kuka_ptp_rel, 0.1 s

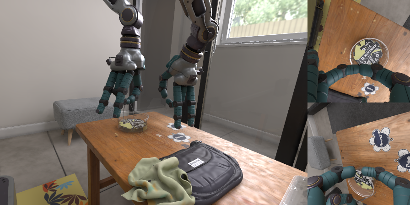R joints -2 88 -18 42 38 52 76, 906 14 139, 7 52 -85, -14 -84 -52, 14, tips 0 -23 208, 37 164 206, 0 20 210, -37 164 206. L joints 13 74 24 84 -70 47 -102, 730 68 124, 0 0 -100, 92 40 1, 0, tips 0 13 206, 37 -133 230, 0 -9 209, -37 -125 232. Torso joints 13. Camera 364 -522 299, 64 73 -23, 76 -64 8

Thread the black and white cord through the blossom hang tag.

R: GRIP(14.5)
L: PTP_REL {A1 1.93, A2 -0.30, A3 1.30, A4 -1.21, A5 0.31, A6 1.37, A7 -1.86}
L: GRIP(0.5)
